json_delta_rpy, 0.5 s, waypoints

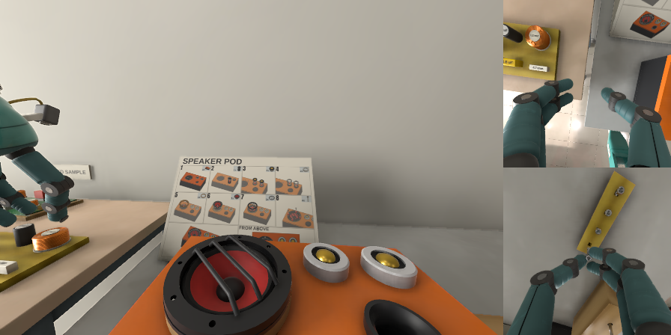R 488 -507 71, 2 1 -100, -87 -49 -2, 0, tips 0 -9 145, 12 11 147, -12 6 146. L 389 326 200, 29 6 -95, 8 -100 -4, 40, tips 0 29 146, 12 -28 147, -12 -28 147. Base. Camera 200 9 293, 98 9 -15, 10 -100 0

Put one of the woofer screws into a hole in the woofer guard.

{"right": {"position": {"x": 2.1, "y": 89.4, "z": 45.5}, "rotation": {"roll": 0.4, "pitch": -3.6, "yaw": 0.7}, "thumb": {"thumb_x": 0.0, "thumb_y": 1.2, "thumb_z": -0.6}, "index": {"index_x": 0.0, "index_y": -2.2, "index_z": -0.6}, "middle": {"middle_x": 0.0, "middle_y": 0.1, "middle_z": 0.0}}, "left": {"position": {"x": -0.1, "y": 0.1, "z": -0.2}, "thumb": {"thumb_x": 0.0, "thumb_y": -0.6, "thumb_z": 0.3}, "index": {"index_x": 0.0, "index_y": -0.1, "index_z": -0.1}, "middle": {"middle_x": 0.0, "middle_y": -0.1, "middle_z": -0.1}}, "base": {"forward": 0.1, "left": -0.1, "turn_left": 0.0}}
